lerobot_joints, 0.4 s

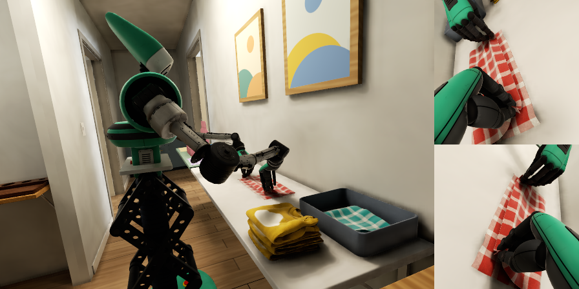R joints 38 35 -45 83 79 -70 -62, 472 -123 37, 1 -2 -100, 6 100 -2, 0, tips 15 42 124, 22 52 126, 3 49 126, -12 47 122, -27 49 109. L joints 46 40 -59 83 88 -62 -61, 472 120 37, 1 0 -100, -7 100 0, 0, tips 15 -41 125, 21 -53 126, 5 -49 127, -13 -47 122, -28 -49 109. Torso joints 328. Base. Camera 18 -945 408, 28 95 -16, 95 -29 -9
{"right_j1.pos": 37.8, "right_j2.pos": 35.3, "right_j3.pos": -45.3, "right_j4.pos": 83.2, "right_j5.pos": 78.9, "right_j6.pos": -69.8, "right_j7.pos": -61.9, "right_grip.pos": 0, "right_thumb_x.pos": 14.6, "right_thumb_y.pos": 42.2, "right_thumb_z.pos": 124.3, "right_index_x.pos": 21.6, "right_index_y.pos": 52.5, "right_index_z.pos": 126.2, "right_middle_x.pos": 2.7, "right_middle_y.pos": 48.8, "right_middle_z.pos": 126.2, "right_ring_x.pos": -12.5, "right_ring_y.pos": 46.5, "right_ring_z.pos": 122.0, "right_little_x.pos": -27.2, "right_little_y.pos": 49.2, "right_little_z.pos": 109.4, "left_j1.pos": 45.7, "left_j2.pos": 40.4, "left_j3.pos": -58.7, "left_j4.pos": 83.4, "left_j5.pos": 88.1, "left_j6.pos": -61.7, "left_j7.pos": -60.9, "left_grip.pos": 0, "left_thumb_x.pos": 14.9, "left_thumb_y.pos": -40.9, "left_thumb_z.pos": 124.6, "left_index_x.pos": 21.2, "left_index_y.pos": -52.6, "left_index_z.pos": 126.3, "left_middle_x.pos": 4.7, "left_middle_y.pos": -48.9, "left_middle_z.pos": 126.5, "left_ring_x.pos": -13.0, "left_ring_y.pos": -47.2, "left_ring_z.pos": 121.7, "left_little_x.pos": -28.0, "left_little_y.pos": -49.1, "left_little_z.pos": 108.7, "t1.pos": 328.3, "forward.pos": 0.0, "left.pos": 0.0, "turn_left.pos": 0.0}

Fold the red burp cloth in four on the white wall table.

{"right_j1.pos": 35.5, "right_j2.pos": 36.5, "right_j3.pos": -45.3, "right_j4.pos": 85.4, "right_j5.pos": 78.4, "right_j6.pos": -68.4, "right_j7.pos": -61.5, "right_grip.pos": 0, "right_thumb_x.pos": 20.9, "right_thumb_y.pos": 80.3, "right_thumb_z.pos": 101.6, "right_index_x.pos": 18.7, "right_index_y.pos": 29.4, "right_index_z.pos": 114.9, "right_middle_x.pos": 5.2, "right_middle_y.pos": 35.9, "right_middle_z.pos": 119.2, "right_ring_x.pos": -12.5, "right_ring_y.pos": 47.1, "right_ring_z.pos": 122.0, "right_little_x.pos": -27.1, "right_little_y.pos": 49.5, "right_little_z.pos": 109.4, "left_j1.pos": 44.4, "left_j2.pos": 40.8, "left_j3.pos": -58.9, "left_j4.pos": 84.1, "left_j5.pos": 88.0, "left_j6.pos": -61.1, "left_j7.pos": -61.4, "left_grip.pos": 0, "left_thumb_x.pos": 20.6, "left_thumb_y.pos": -79.8, "left_thumb_z.pos": 102.5, "left_index_x.pos": 18.9, "left_index_y.pos": -29.1, "left_index_z.pos": 115.0, "left_middle_x.pos": 4.7, "left_middle_y.pos": -36.2, "left_middle_z.pos": 119.2, "left_ring_x.pos": -13.0, "left_ring_y.pos": -47.2, "left_ring_z.pos": 121.7, "left_little_x.pos": -28.0, "left_little_y.pos": -49.1, "left_little_z.pos": 108.7, "t1.pos": 328.3, "forward.pos": 0.0, "left.pos": 0.0, "turn_left.pos": 0.0}
